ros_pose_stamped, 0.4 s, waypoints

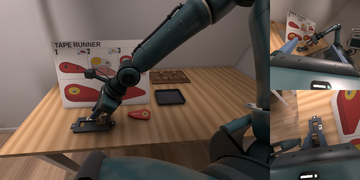R 366 40 84, 13 63 -77, 97 -23 -3, 23. L 289 355 328, 40 -91 -11, -80 -41 44, 110. Base. Head -19 42. Camera 108 -27 394, 70 -25 -66, -33 -94 0
right_pose: {position: {x: 0.3662, y: 0.0403, z: 0.0843}, orientation: {x: -0.741, y: -0.578, z: -0.261, w: 0.221}}
right_gripper: {position: 0.0230}
left_pose: {position: {x: 0.2886, y: 0.3551, z: 0.3280}, orientation: {x: 0.700, y: -0.256, z: 0.462, w: 0.480}}
left_gripper: {position: 0.1100}
base: {forward: 0.0000, left: 0.0000, turn_left: 0.000}
head: {pan: -0.338, tilt: 0.728}

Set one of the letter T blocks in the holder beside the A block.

right_pose: {position: {x: 0.3638, y: 0.0526, z: 0.0628}, orientation: {x: -0.747, y: -0.570, z: -0.266, w: 0.215}}
right_gripper: {position: 0.0152}
left_pose: {position: {x: 0.2886, y: 0.3548, z: 0.3283}, orientation: {x: 0.700, y: -0.256, z: 0.463, w: 0.480}}
